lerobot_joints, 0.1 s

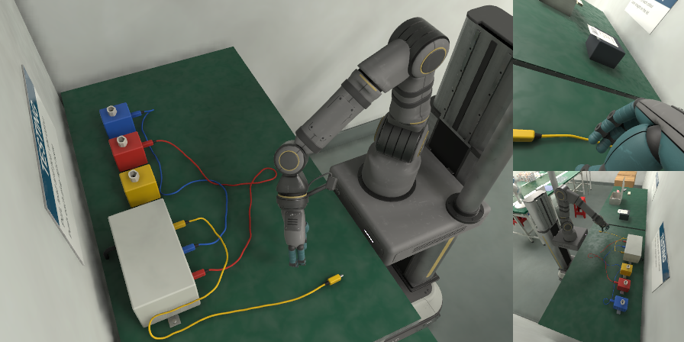R joints -37 2 -34 129 55 46 -86, 380 134 83, -16 12 -98, 59 81 0, 24, tips 13 21 104, 17 58 105, 3 58 105. Torso joints 461. Base. Camera 653 538 940, -25 -59 -77, -92 40 -1
{"j1.pos": -37.4, "j2.pos": 2.0, "j3.pos": -34.3, "j4.pos": 129.3, "j5.pos": 54.8, "j6.pos": 45.6, "j7.pos": -85.6, "grip.pos": 30, "thumb_x.pos": 12.9, "thumb_y.pos": 21.0, "thumb_z.pos": 104.2, "index_x.pos": 17.4, "index_y.pos": 57.9, "index_z.pos": 104.6, "middle_x.pos": 3.3, "middle_y.pos": 58.1, "middle_z.pos": 105.0, "t1.pos": 461.2, "forward.pos": 0.0, "left.pos": 0.0, "turn_left.pos": 0.0}

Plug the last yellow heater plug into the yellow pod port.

{"j1.pos": -38.7, "j2.pos": 5.7, "j3.pos": -31.4, "j4.pos": 125.9, "j5.pos": 53.1, "j6.pos": 54.9, "j7.pos": -95.3, "grip.pos": 30, "thumb_x.pos": 12.8, "thumb_y.pos": 21.1, "thumb_z.pos": 104.2, "index_x.pos": 17.4, "index_y.pos": 57.8, "index_z.pos": 104.6, "middle_x.pos": 3.7, "middle_y.pos": 58.7, "middle_z.pos": 105.1, "t1.pos": 461.1, "forward.pos": 0.1, "left.pos": 0.0, "turn_left.pos": 0.0}
